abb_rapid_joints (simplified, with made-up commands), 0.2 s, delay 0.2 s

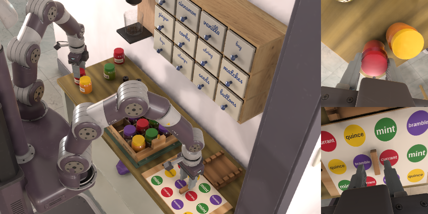R joints 31 19 25 97 1 39 -32, 392 -387 58, 1 1 -100, 0 -100 -1, 36. L joints 30 10 32 103 0 36 -82, 361 360 65, 0 0 -100, -79 -61 0, 47. Torso joints 550. Base. Camera -298 -1073 1357, 45 56 -70, 81 -59 4
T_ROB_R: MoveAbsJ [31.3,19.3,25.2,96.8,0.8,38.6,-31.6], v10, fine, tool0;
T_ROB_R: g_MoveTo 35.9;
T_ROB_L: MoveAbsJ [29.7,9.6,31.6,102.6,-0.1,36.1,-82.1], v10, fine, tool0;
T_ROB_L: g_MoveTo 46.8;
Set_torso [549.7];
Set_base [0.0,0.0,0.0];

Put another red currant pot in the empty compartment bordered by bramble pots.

T_ROB_R: MoveAbsJ [31.3,19.3,25.2,96.8,0.8,38.5,-31.6], v10, fine, tool0;
T_ROB_L: MoveAbsJ [29.5,3.7,26.6,103.4,-0.1,46.1,-82.0], v300, fine, tool0;
T_ROB_L: g_MoveTo 36.9;
Set_base [0.0,-0.1,0.0];
